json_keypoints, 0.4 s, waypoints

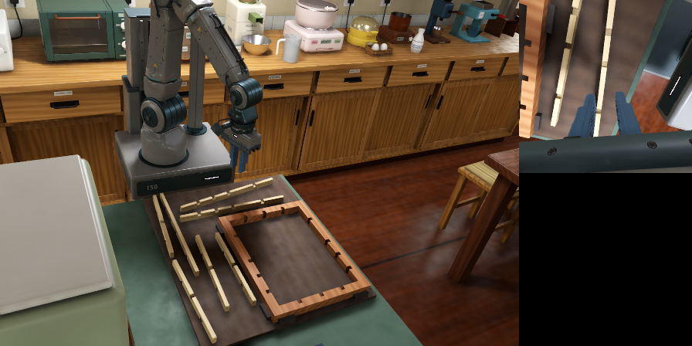R 346 141 914, 0 0 -100, -92 -39 0, 23. Base. Camera 1312 -317 1627, -72 40 -56, 41 91 12
{"arm": {"points": [346.6, 140.8, 1034.4, 366.1, 149.1, 914.3, 326.0, 132.4, 914.5]}, "base": [0.0, 0.0, 0.000]}

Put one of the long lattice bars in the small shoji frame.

{"arm": {"points": [353.5, 120.0, 975.8, 375.7, 123.7, 855.9, 333.0, 116.0, 855.6]}}
